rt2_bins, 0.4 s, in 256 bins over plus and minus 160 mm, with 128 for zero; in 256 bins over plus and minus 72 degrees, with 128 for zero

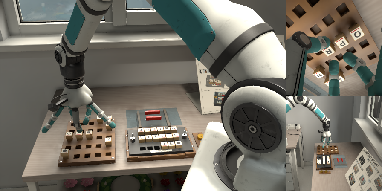R 606 -249 819, -1 0 -100, 48 -88 -1, 32, tips 0 -24 147, 108 -35 134, 14 19 146, -14 19 147, -111 -36 131. Base. Camera 100 367 1350, 35 -80 -48, -92 -40 -1

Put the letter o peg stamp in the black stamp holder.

0 159 135 102 128 128 128 203 128 128 128 128 128 128 128 128 128 128 128 128 128 128 128 128 128 128
